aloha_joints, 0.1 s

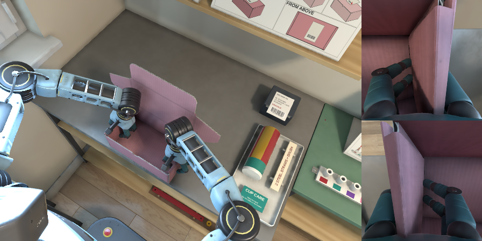R joints 86 19 -98 84 -89 89 152, 465 -59 24, -11 -11 -99, -6 99 -10, 6, tips 19 -13 129, 19 9 128, -19 9 128, -19 -14 130. L joints 100 35 -116 96 -87 87 149, 459 211 26, -12 29 -95, 1 96 29, 5, tips 19 -4 129, 19 -25 129, -19 -25 129, -19 -3 128. Torso joints 604. Base. Camera 182 -206 940, 42 23 -88, 56 -83 5
[1.750, 0.614, -2.028, 1.679, -1.510, 1.517, 2.596, 0.05, 0.019, -0.004, 0.129, 0.019, -0.025, 0.129, -0.019, -0.025, 0.129, -0.019, -0.003, 0.128, 1.509, 0.328, -1.703, 1.470, -1.561, 1.558, 2.659, 0.06, 0.019, -0.013, 0.129, 0.019, 0.009, 0.128, -0.019, 0.009, 0.128, -0.019, -0.014, 0.130, 0.604, 0.000, 0.000, 0.000]

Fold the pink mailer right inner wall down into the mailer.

[1.749, 0.622, -2.034, 1.683, -1.514, 1.517, 2.596, 0.00, 0.019, -0.010, 0.126, 0.019, -0.009, 0.125, -0.019, -0.013, 0.126, -0.019, -0.012, 0.122, 1.506, 0.369, -1.676, 1.492, -1.538, 1.539, 2.650, 0.00, 0.018, -0.010, 0.128, 0.019, 0.003, 0.126, -0.019, 0.006, 0.127, -0.019, -0.006, 0.126, 0.604, 0.000, 0.000, 0.000]
